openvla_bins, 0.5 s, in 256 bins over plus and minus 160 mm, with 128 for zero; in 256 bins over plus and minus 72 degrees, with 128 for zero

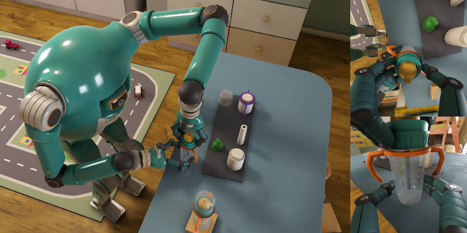R 42 135 1253, 93 -9 35, 30 74 -61, 51, tips 0 -34 145, 12 34 146, -12 34 147. L 49 78 1184, 2 63 78, 85 41 -34, 53, tips 0 36 145, 12 -34 146, -12 -35 146. Base. Camera 1893, 0 -63 -77

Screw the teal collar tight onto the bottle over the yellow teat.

128 128 128 128 128 128 73 128 128 128 128 128 128 128 128 128 128 127 129 128 139 142 68 128 102 118 128 149 122 128 149 122 128 128 128
